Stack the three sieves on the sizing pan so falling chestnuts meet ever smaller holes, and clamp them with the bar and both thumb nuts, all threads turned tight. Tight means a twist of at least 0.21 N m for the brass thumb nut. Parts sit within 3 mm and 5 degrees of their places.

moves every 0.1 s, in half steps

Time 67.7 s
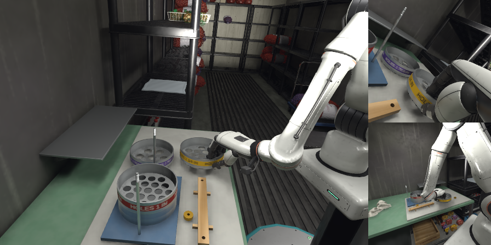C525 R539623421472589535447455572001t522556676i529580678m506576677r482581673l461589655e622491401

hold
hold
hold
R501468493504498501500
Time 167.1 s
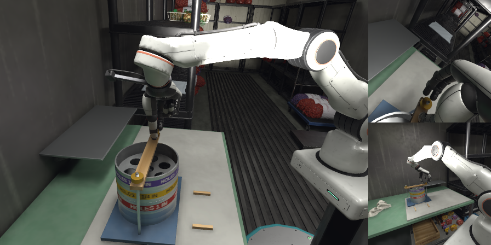C525 R484586410499600501502499600041t520535676i534598677m509597678r486559585l470556578e589516401

R502496501i499501501l500499503
R503474503500498500500r500501505l500500502
R506448502500494500500t501499500i500499500m500501500r500500503l500500502
R518438500507480501500r500500503l501500502
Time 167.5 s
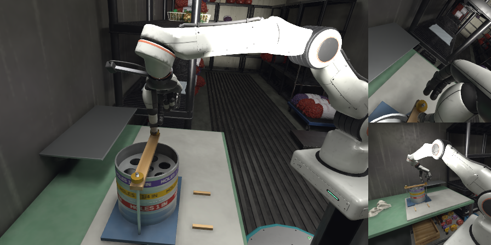C525 R484578410499600502499498600042t521535677i533598678m509598678r486558591l469556581e590514401

R533446499513464501500i500502500m500502500l501500502
R544462498516456503500t500499500r500499502l501500502
R547474501517452504500t500498500i500502500m500502500l500500502
R550484501519450506500t500498500i500502500m500502500
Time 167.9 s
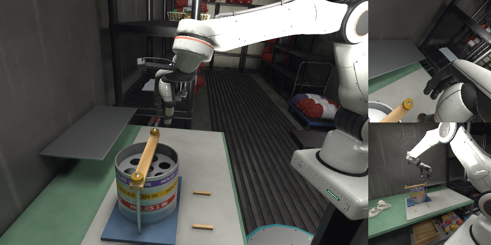C525 R493571410494599513465486593046t521533677i533600678m509600678r486557594l470556584e608498403

R548486500518452507500t500498500
R550486501515452510500t500497500i500503500m500502500
R551486502514452512500t500498500i500502500
R550486504514452512500t500497500i500503500m500503500
